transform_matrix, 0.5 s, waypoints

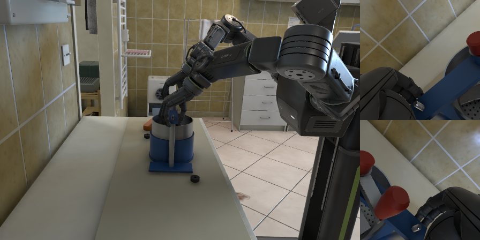R 537 -64 987, 0 -5 -100, 100 1 0, 26, tips 13 21 104, 18 59 105, 3 60 105, -11 55 102, -23 57 92. L 535 144 977, 0 -5 -100, -100 -2 0, 25, tips 13 -21 105, 18 -58 106, 4 -57 105, -11 -51 102, -23 -53 92. Base. Camera 538 997 1275, -3 -95 -32, -100 1 4
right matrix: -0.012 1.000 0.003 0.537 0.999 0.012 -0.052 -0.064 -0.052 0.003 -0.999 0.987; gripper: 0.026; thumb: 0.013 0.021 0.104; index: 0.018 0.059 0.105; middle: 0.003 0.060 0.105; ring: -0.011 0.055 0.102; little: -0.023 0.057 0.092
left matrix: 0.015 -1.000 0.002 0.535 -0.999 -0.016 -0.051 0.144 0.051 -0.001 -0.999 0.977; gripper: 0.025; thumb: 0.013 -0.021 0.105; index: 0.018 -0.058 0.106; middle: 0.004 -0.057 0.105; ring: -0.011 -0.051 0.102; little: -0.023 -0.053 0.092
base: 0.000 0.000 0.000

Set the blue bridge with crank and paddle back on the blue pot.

right matrix: -0.012 1.000 0.003 0.536 0.999 0.012 -0.051 -0.064 -0.051 0.003 -0.999 0.981; gripper: 0.011; thumb: 0.014 0.036 0.100; index: 0.017 0.051 0.103; middle: 0.003 0.054 0.104
left matrix: 0.016 -1.000 0.001 0.534 -0.999 -0.016 -0.052 0.143 0.052 0.000 -0.999 0.971; gripper: 0.026; thumb: 0.013 -0.020 0.105; index: 0.018 -0.059 0.106; ring: -0.011 -0.052 0.102; little: -0.023 -0.054 0.092
